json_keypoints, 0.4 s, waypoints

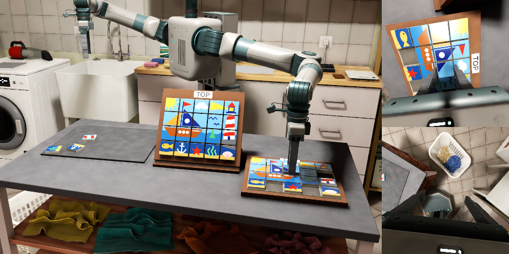R 508 -278 301, 0 0 -100, -36 -93 0, 128. L 159 847 49, 0 -1 -100, -68 -74 1, 51. Base. Camera 1040 1654 610, -48 -81 -35, -86 51 0
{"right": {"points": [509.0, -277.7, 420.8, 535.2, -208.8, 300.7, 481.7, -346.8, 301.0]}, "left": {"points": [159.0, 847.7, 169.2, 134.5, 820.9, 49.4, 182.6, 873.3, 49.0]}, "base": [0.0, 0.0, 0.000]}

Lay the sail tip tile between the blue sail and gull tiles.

{"right": {"points": [508.9, -278.1, 420.9, 535.1, -208.9, 300.9, 481.5, -346.9, 300.9]}, "left": {"points": [159.3, 847.7, 164.1, 129.6, 815.2, 44.5, 187.9, 878.7, 43.8]}}
